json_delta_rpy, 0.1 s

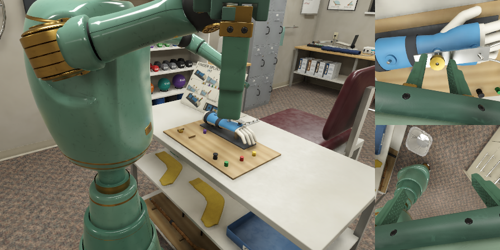R 397 -437 535, 0 0 -100, 0 -100 0, 110. L 402 485 135, 0 1 -100, 46 -89 -1, 34. Base. Camera 397 -725 620, -15 89 -42, 98 18 3

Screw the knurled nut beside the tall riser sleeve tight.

{"left": {"position": {"x": -0.3, "y": 0.0, "z": 0.4}, "rotation": {"roll": -0.2, "pitch": -0.2, "yaw": 12.7}}}
